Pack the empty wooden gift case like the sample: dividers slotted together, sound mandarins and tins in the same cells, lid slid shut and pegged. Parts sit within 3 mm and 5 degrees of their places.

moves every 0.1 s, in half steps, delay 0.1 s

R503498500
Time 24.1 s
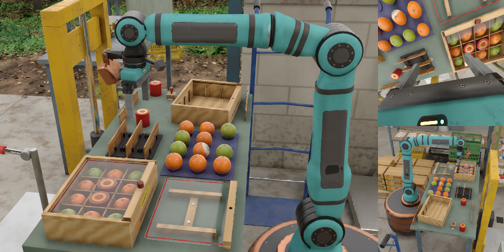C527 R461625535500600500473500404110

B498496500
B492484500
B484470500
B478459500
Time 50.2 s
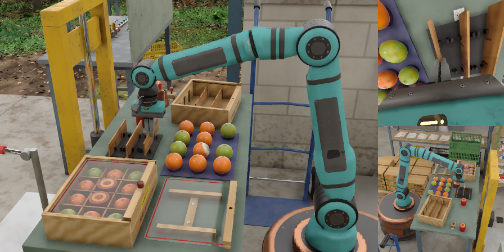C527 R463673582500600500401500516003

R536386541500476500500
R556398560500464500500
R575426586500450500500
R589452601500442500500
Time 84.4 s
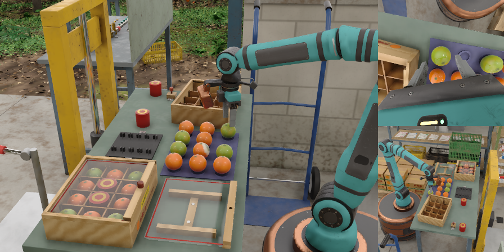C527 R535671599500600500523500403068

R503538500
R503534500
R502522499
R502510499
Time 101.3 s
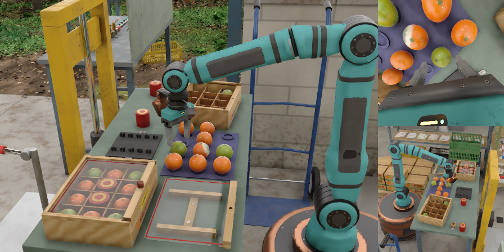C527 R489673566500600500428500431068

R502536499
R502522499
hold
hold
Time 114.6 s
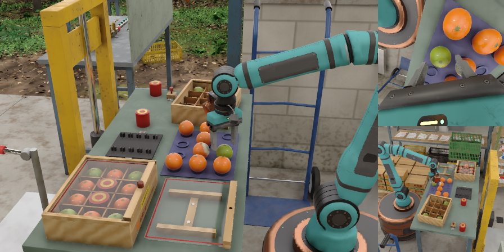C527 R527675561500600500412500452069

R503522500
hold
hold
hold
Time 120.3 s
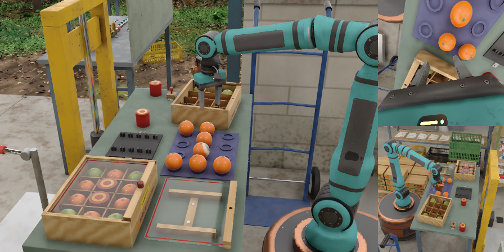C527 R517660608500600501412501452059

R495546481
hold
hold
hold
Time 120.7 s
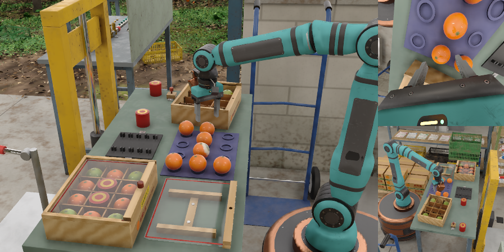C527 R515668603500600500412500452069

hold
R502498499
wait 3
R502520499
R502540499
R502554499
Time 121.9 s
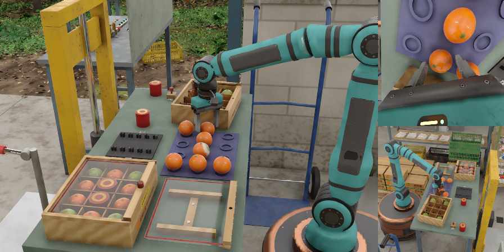C527 R515679603500600500412500452069

R502498499
R502498499500500500484
hold
R502498499
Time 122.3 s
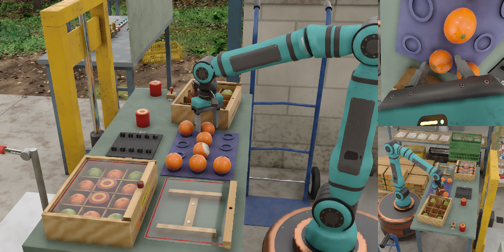C527 R515679602500600500412500452057

hold
hold
R502498499500500500496
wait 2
R502472499
R500444500
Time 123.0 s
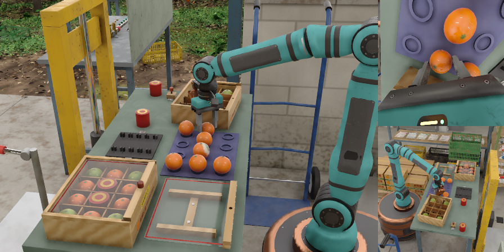C527 R515679602500600500412500452055

R501410502
R500392507501502502500
R497390532500508500500
R493400563500514500500
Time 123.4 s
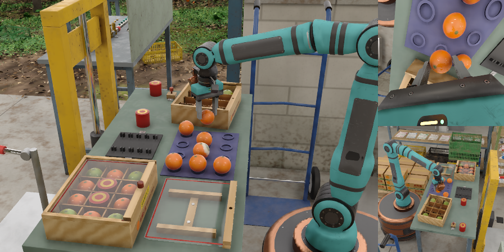C527 R515666603500600500412500452055

R487432598499522498500
R485462622500528500500
R484494631500530500500
R486518624502528499500
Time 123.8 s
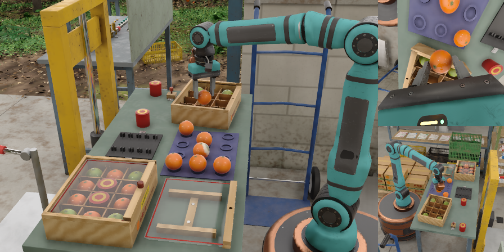C527 R512652621500600499406499465055

R489548588502520499500
R494572552
R499578521
R501572504
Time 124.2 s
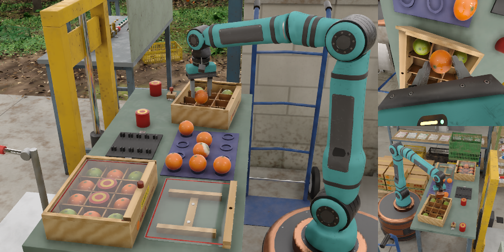C527 R510662636500600499403500476055

R502558499
R502542496
R500524497
hold
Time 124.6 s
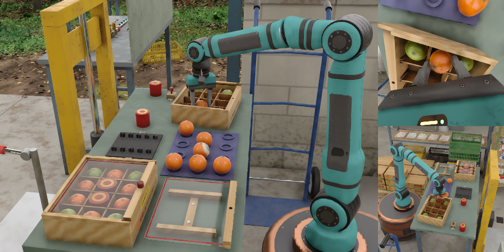C527 R510672637500600499403500476055

hold
hold
R502498499500502500510
R502498499500502500504
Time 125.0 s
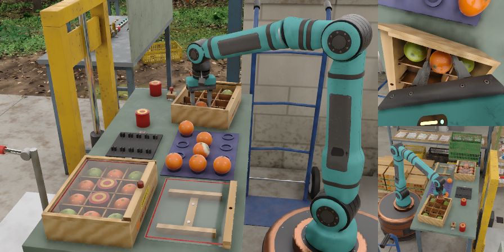C527 R510673636500600500403500476058

R502494499
R502476499
R502454499
R496428488
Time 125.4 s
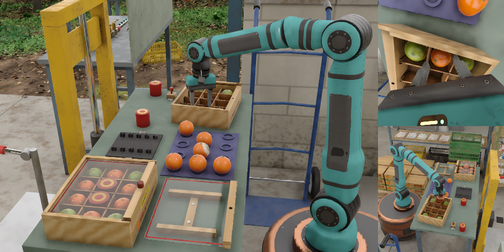C527 R510671637500600499403500477059

R488414471
R473428438
R458454409
R449484390
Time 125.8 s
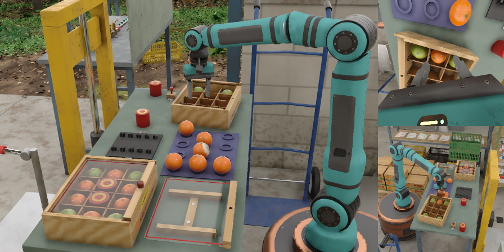C527 R508659632500600500403500477059

R448502386500500500509
R454526397
R461546416
R476556445
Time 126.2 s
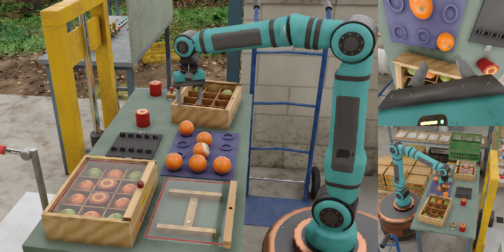C527 R498660611500600500403501477068

R488554471
R499536488
hold
hold
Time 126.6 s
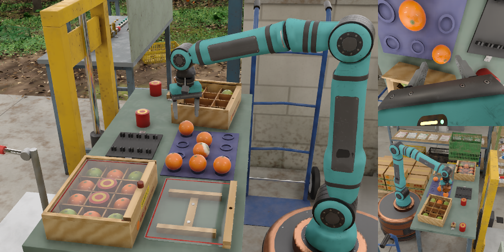C527 R495668606500600500403500477068

hold
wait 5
R502520499
R500540500
R499554498
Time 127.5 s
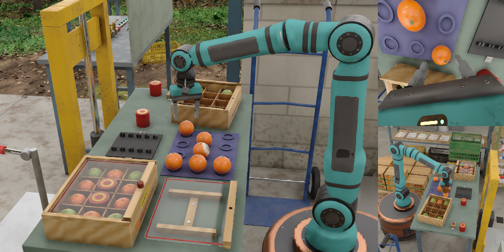C527 R495671606500600500403500477068

R502550499
R503534498
hold
hold
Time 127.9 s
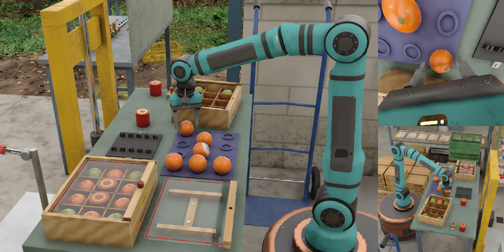C527 R495679606500600500403500477068

hold
R502498499501498502484
hold
R502498499500500500500
hold
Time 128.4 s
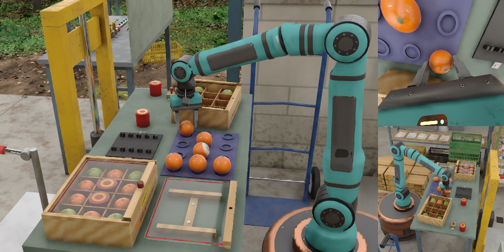C527 R495679606500600500403500476057

hold
hold
R502470499
R501440502
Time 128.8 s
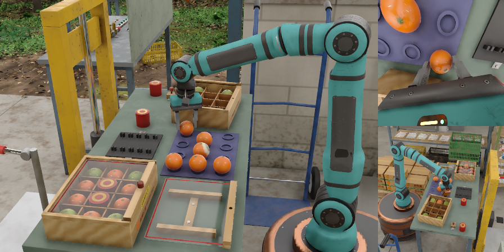C527 R495679606500600500403500477055

R506404511
R511386524
R521388554
R531404584
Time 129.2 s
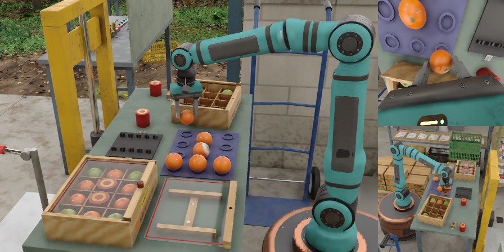C527 R496668607500600500403500477055

R543434613
R549460631
R555482642
R556492646
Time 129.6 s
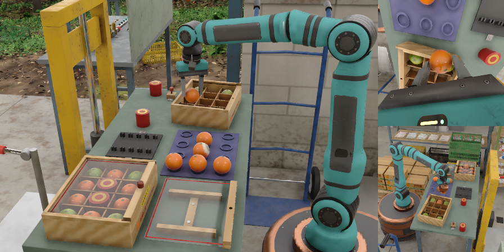C527 R502652626500600499403500477055

R556498646
R556498646
R555500644
R555504642
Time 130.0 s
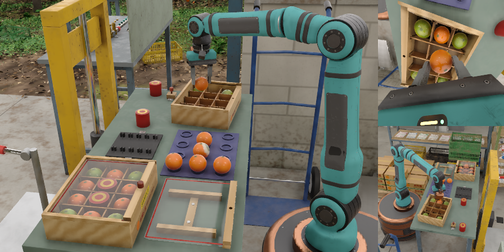C527 R512651652500600499403499477055

R553510636
R547522625
R537546595
R526570563
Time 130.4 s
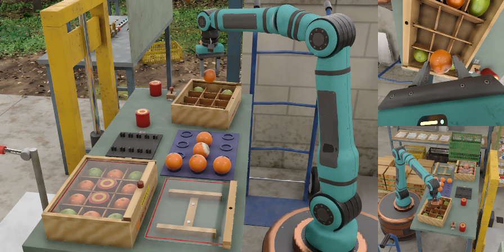C527 R520652674500600499403499477055

R513582530
R506578511
R501562502
R502546499
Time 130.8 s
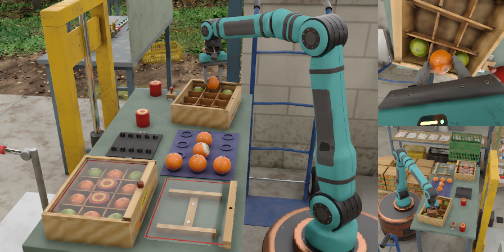C527 R524666685500600499403500477055

R502526499
R500510497
hold
hold
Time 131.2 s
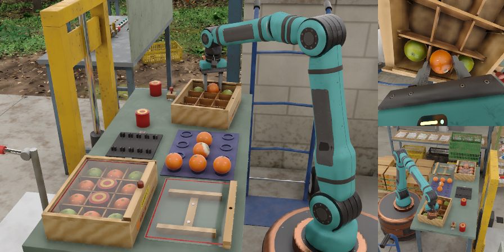C527 R525673685500600500403500477055

hold
R502498499500500500510
R502496499500500500504
R500482497
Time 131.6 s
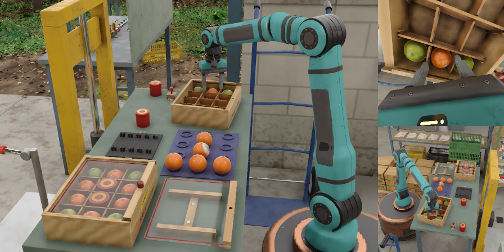C527 R524673685500600500403500477065

R501456494
R500430480501498502500
R496412455501496502500
R491420419500494500500
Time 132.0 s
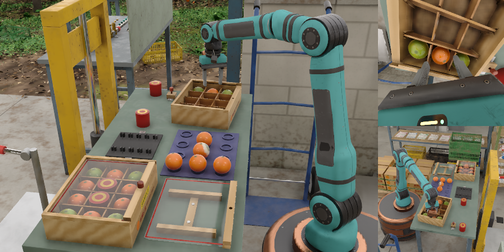C527 R524665684500600500403500476059

R486444382500492500500
R485470358500490500500
R483486345500488500500
R482494341500488500500
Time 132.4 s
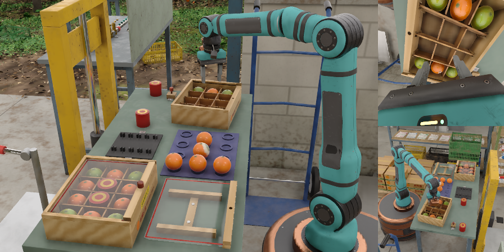C527 R522656663500600500404500471059

R482498341500488500500
R483500339498488501500
R483498339498488501500
R482498338498488501509
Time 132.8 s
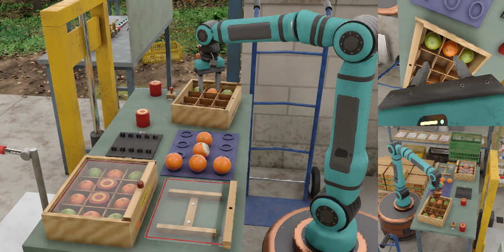C527 R518656635500600501407500464059

R481498339498490501500
R482502341497490500500
R483508345497490500500
R484520357498490501500
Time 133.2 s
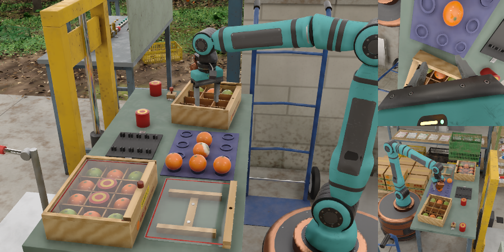C527 R514656606500600501409500458068

R484536374498490501500
R489552403498492501500
R493562438
R499552468
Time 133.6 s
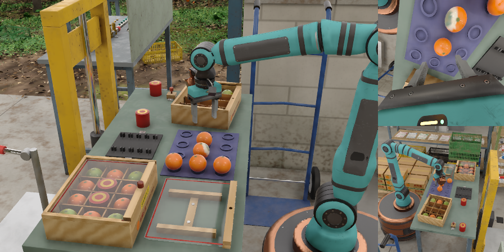C527 R512663585500600501412500453068

R500532487
hold
hold
hold
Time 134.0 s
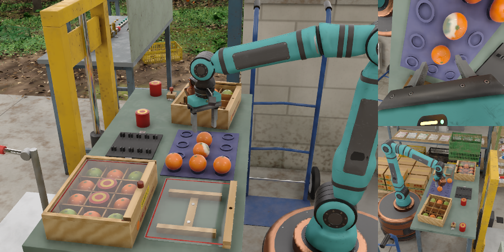C527 R511669583500600500412500452068

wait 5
R502518499
R502540499
R502554499
R500552500
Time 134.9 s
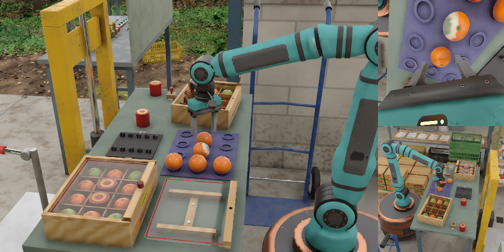C527 R511673583500600500412500452068

R502534499
hold
hold
R503498500
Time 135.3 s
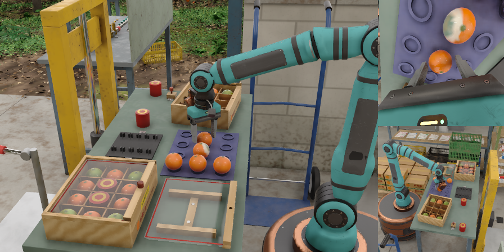C527 R511679583500600500412500452068

R503498500500500500484
hold
R502498499
hold
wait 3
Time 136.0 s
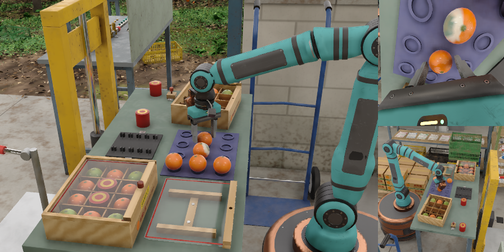C527 R511679583500600500412500452057

hold
R502498499500500500496
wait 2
R501472502
R501444502
